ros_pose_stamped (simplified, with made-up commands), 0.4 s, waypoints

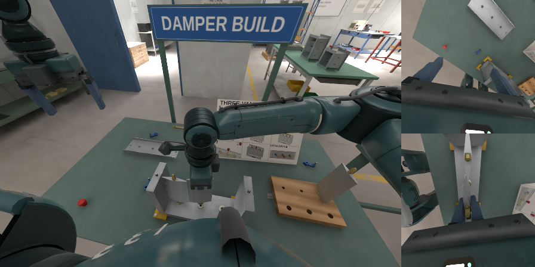R 303 53 204, 0 0 -100, 98 22 0, 13. L 362 407 384, 0 0 -100, 43 -90 0, 110. Base. Head 11 42. Camera 112 16 574, 73 14 -67, 19 -98 0
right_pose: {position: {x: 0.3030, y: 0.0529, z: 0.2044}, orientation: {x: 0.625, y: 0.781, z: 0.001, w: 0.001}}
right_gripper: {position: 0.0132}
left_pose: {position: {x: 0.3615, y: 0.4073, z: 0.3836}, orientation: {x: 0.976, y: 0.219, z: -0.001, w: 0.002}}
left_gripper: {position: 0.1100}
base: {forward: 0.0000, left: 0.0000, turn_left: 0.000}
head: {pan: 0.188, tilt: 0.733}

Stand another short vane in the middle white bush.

right_pose: {position: {x: 0.3031, y: 0.0529, z: 0.2002}, orientation: {x: 0.705, y: 0.709, z: 0.001, w: 0.001}}
right_gripper: {position: 0.0002}
left_pose: {position: {x: 0.3615, y: 0.4073, z: 0.3836}, orientation: {x: 0.976, y: 0.219, z: -0.001, w: 0.001}}
base: {forward: 0.0000, left: 0.0002, turn_left: 0.000}
